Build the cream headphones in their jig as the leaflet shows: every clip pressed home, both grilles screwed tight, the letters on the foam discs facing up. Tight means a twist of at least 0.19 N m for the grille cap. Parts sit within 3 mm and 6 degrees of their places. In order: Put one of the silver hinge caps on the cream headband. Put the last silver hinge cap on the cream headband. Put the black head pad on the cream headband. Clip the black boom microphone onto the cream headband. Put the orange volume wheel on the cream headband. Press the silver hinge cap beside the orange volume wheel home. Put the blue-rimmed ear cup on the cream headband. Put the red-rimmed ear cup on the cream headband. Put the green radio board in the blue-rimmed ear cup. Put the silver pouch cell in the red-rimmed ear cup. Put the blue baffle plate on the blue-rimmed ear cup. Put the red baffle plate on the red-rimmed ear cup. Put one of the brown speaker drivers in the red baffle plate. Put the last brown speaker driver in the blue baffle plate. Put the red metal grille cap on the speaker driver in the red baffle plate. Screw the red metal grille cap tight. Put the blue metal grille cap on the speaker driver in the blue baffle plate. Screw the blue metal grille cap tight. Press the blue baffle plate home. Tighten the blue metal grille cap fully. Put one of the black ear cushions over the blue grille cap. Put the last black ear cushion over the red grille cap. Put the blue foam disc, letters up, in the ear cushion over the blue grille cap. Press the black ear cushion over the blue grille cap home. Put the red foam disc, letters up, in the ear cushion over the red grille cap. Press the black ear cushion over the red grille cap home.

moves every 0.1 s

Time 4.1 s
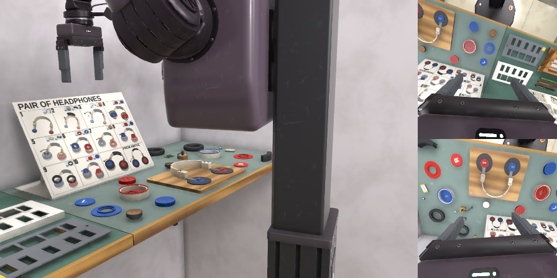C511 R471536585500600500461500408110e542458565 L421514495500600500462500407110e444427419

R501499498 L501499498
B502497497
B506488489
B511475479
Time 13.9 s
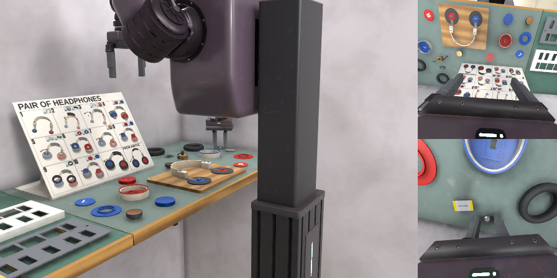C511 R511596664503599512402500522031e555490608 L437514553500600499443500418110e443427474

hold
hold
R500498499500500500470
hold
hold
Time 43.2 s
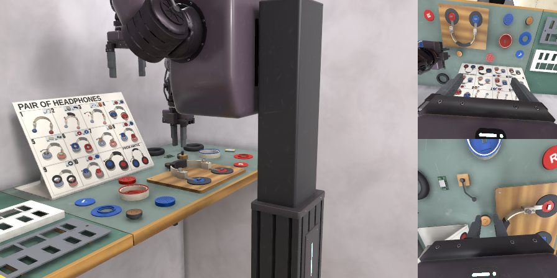C511 R472579597501600502582500442027e539485610 L437514553500600500443500418110e443427474

R504506551504500499500
R504507547503500499500e497500500
R503507535e494499500
R501508522
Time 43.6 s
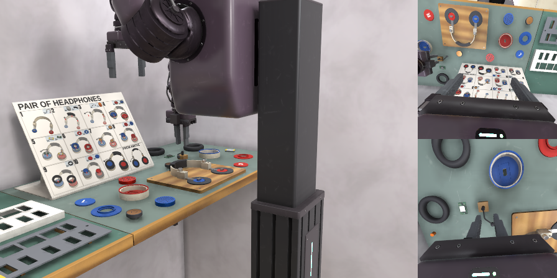C511 R473582621503600506582501442027e539485610 L437514553500600500443500418110e443427474

R501508510
R501506502
R500503499
hold
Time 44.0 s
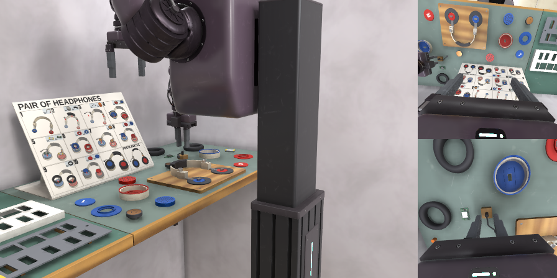C511 R473585624502600506582502442027e538486610 L437514553500600500443500418110e443427474

hold
hold
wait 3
R499504498500499500500
R499510498500498500500
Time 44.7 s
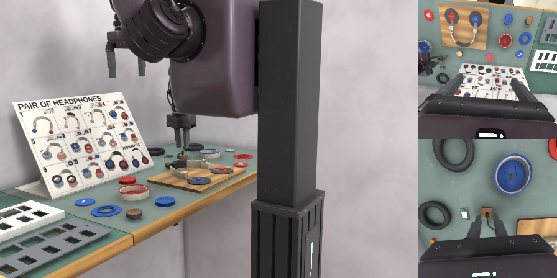C511 R473587624502600506582502443027e538486610 L437514553500600500443500418110e443427474

R499511499
R500508499
hold
hold
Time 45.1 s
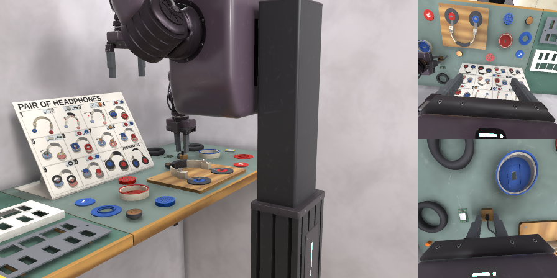C511 R473590624502600506583501444027e537487610 L437515553500600499443500418110e443427474

R500499499500500501473
R500499499
hold
hold
